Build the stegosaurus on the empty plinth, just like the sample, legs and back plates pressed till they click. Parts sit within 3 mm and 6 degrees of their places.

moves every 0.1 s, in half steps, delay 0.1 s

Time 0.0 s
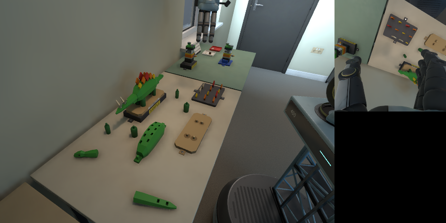C538 R552558497500600499488499401153t500408676i530590678m500590678r470590678e625451418

hold
Ri500503499r500503499
Ri500513494r500513494
Ri500520490r500520490
Ri500528483r500528483
Ri500522485r500522485
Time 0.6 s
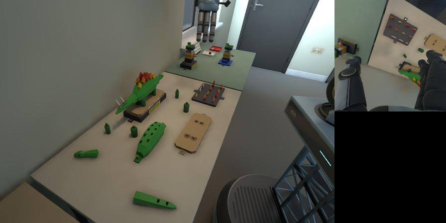C538 R552558497500600499488499401153t500408676i530605671m500590678r470605671e625451418

Ri500512491r500512491
Ri500506494r500506494
hold
hold
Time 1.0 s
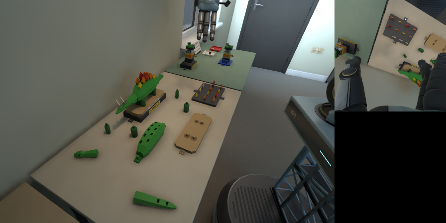C538 R552558497500600499488499401153t500407676i530621660m500590678r470621660e625451418

R497504497t500504500m500497500
R493512493500502500500t500507500m500493500
R485528486500504500500t500510500m500490500
R476544478500508500500t500511500m500490500
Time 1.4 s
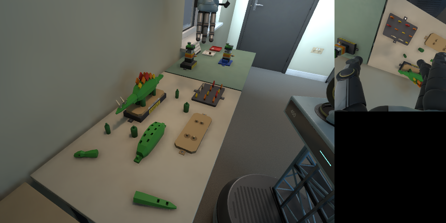C538 R551560497500600500487500401149t500413676i530619662m500585679r470619662e625451418

R466564469497512500500t500510499m500490499
R457580461497514500500t500508499m500490499
R452590458499514501500t500506499m500489499
R450592454499516501500t500506500m500489500
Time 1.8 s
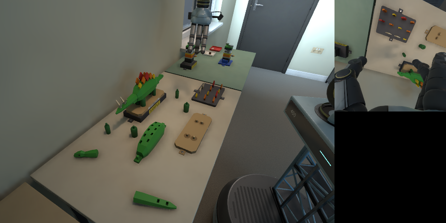C538 R543574490500600498478498402124t500424676i530619662m500571678r470619662e620453420

R449592453499516501500t500507500m500489500
R449594453499516501500t500508500m500489500
R449594453499516501500t500508500m500489500
R450594454499516501500t500509500m500489500
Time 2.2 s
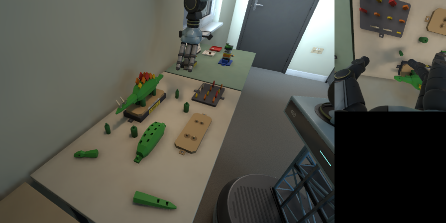C538 R533594480499600497467497406104t500431676i530619662m500558678r470619662e610459425

R453588457499514501500t500509500m500488500
R459578462499512501500t500509500m500488500
R465564467499510501500t500509500m500488500
R472552474499508501500t500509500m500495500
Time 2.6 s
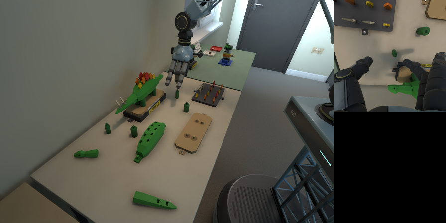C538 R523611472499600496457496410081t500441676i530619662m500544678r470619662e599466428

R481536482500506503500t500509500m500495500
R488522489501504501500t500510500m500496500
R494510495t500511500
R497504497t500511500
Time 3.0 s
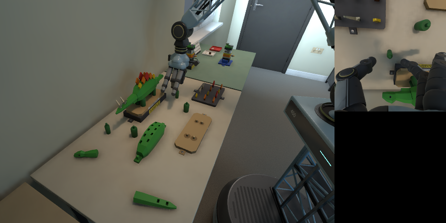C538 R519618468498600496454495412064t500451676i530619662m500538678r470619662e593470429

Rt500505499i500505496m500491498r500505496
Rt500518496i500502498m500470491r500502498
Rt500502500i500505495m500501501r500505495
Rt500506500i500504496m500500501r500504496
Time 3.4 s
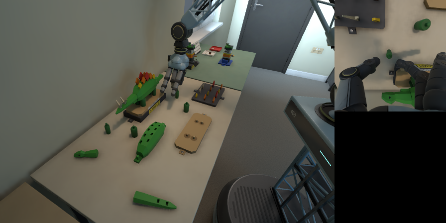C538 R519619468498600496454495412034t500464674i530620662m500521674r470620662e593470429

R500500500t500496501i500505496m500517504r500505496
hold
Rt500497501i500505496r500505496
Ri500504496r500504496
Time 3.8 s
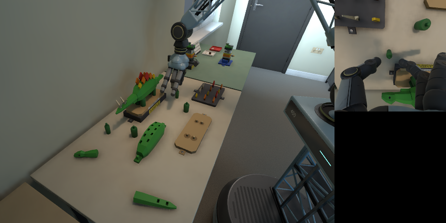C538 R519619468498600496454495412049t500462675i530622660m500535678r470622660e593470429

Rm500501500
R500504500t500504500m500496500
R500510500t500505500
R500522500499500501500t500505500m500496500
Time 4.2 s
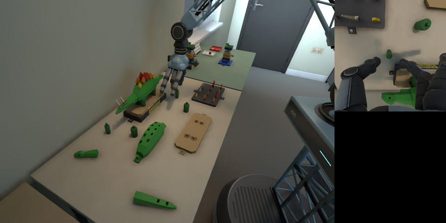C538 R519619468498600496454495411049t500462676i530625657m500534678r470625657e593470429

R503534500t500505500m500496501
R503538500t500505500m500496501
R503538500t500505500m500495500
R501530499499500499500t500505500m500494500
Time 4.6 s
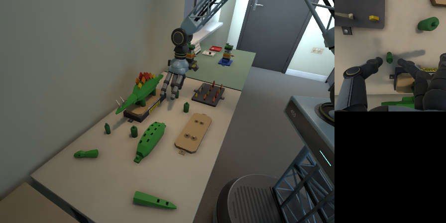C538 R519626468497600495454495412039t500468676i530625656m500530678r470625656e591473432

R501522501t500505500m500494500
Rt500505500m500495500
R500504500t500505500m500494500
Rt500505500m500494500
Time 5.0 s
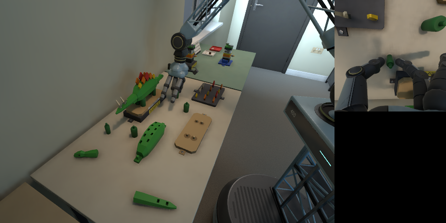C538 R520630468498600495454494412027t500474676i530625656m500523678r470625656e589476434

Rt500505500m500494500
Rt500505500m500494500
Rt500501500m500499500
Rt500516493i500496504m500475488r500496504
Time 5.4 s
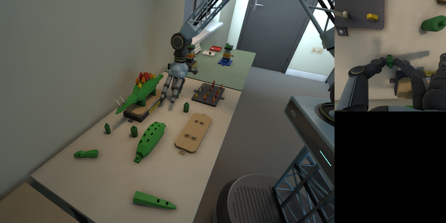C538 R520630468498600495454494412018t500478676i530625656m500518679r470625656e589476434

Rt500530484i500493506m500454471r500493506
R500494500t500539476i500493506m500444457r500493506
R500484500t500538478i500492506m500445459r500492506
R503464494i500492506r500492506
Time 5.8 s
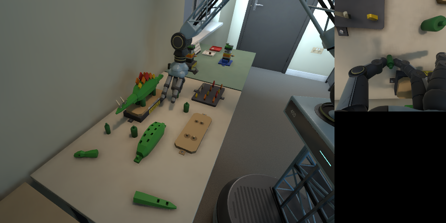C538 R520629468498600495454494412013t500481674i530619662m500517677r470619662e589476434

R506446484i500492506m500444459r500492506
R514434464i500492505r500492505
R523438440i500492505r500492505
R529450418i500492505r500492505
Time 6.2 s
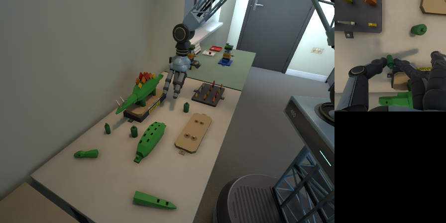C538 R522618463498600495454494412013t500481674i530609669m500517677r470609669e594469429

R537464401i500492505r500492505
R541476391i500492504r500492504
R542486387
R542496389
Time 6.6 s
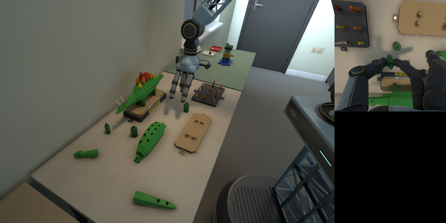C538 R530611442498600495454495412013t500481674i530599675m500517677r470599675e601458415

R542504389497500500500i500496501m500444458r500496501
R538514399
R533524411
R524534433
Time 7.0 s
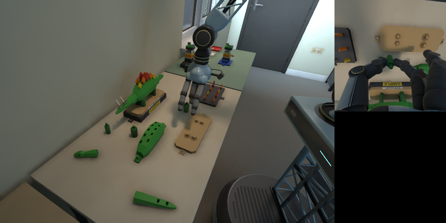C538 R538613420497600495454494412013t500481674i530594676m500517677r470594676e604451404

R517542455
R509540478
R504530493500500500500
R500516497
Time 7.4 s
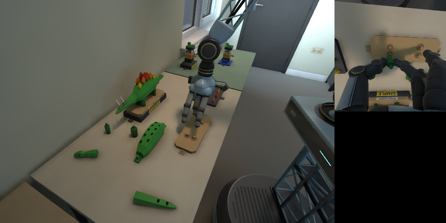C538 R541621412498600495453494412013t500481674i530594676m500517677r470594676e600452403

hold
hold
hold
hold
hold
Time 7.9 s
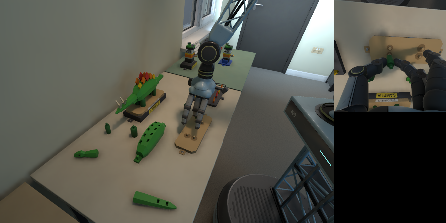C538 R541622412497600495453494412013t500481674i530594676m500517677r470594676e599453403

hold
R501504501496500502500
R500508503493500502500
R500510503
R500512500
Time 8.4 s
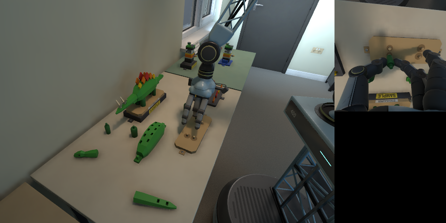C538 R541623412497600492453492412013t500481674i530594676m500517677r470594676e599454406

R500514497
R500516500
R500522500
R500526500
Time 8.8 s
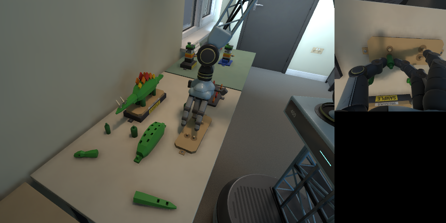C538 R541626412497600492454491412013t500481674i530594676m500517677r470594676e597456408

R500524500
R500526500
R500526500m500444460
hold
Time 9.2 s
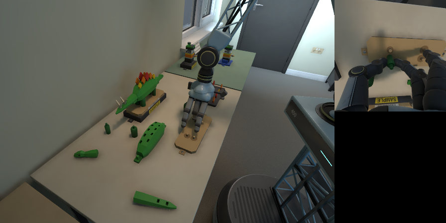C538 R541628412496600492454491412012t500482673i530594676m500518677r470594676e595457408

R499516499
R500506500
R500504500
hold
R500506500
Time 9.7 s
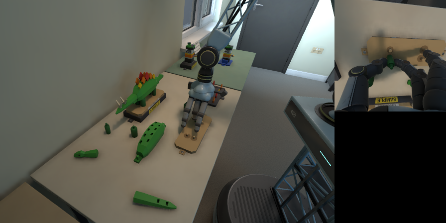C538 R541627412496600491454491412013t500482673i530594676m500517677r470594676e596457408

hold
Rt500528486m500455473
R500504500t500510496m500482493
Rt500499500m500499500
R500502500m500499500
Rm500499500
R500500500t500499500m500499500
R500496500t500497500i500504498m500502499r500504498
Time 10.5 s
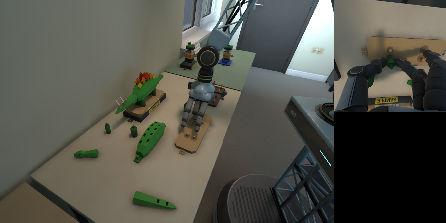C538 R541627412497600492454491412017t500480674i530594676m500520678r470594676e596456408

R500486500t500491501i500512494m500508500r500512494
R499474499t500485502i500516491m500513500r500516491
R491458498500498500500t500485501i500521488m500514500r500521488
R481446496500496500500t500488501i500514491m500510500r500514491
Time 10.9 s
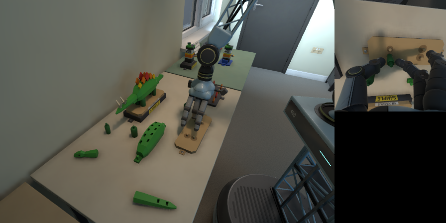C538 R541625412497600492453491412031t500473675i530604671m500527678r470604671e598455407

R459442495500490500500t500494500i500511492r500511492
R437446488500486500500i500507494r500507494
R412450484500482500500i500507495r500507495
R396450480501478499500
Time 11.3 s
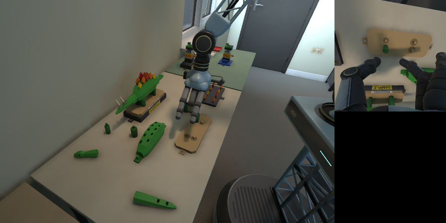C538 R533613411497600492459491409051t500462675i530620661m500536678r470620661e602451403

R386450479501474499500
R382452478500474500500
R383452479501474501500i500501499r500501499
R384450478501474501500
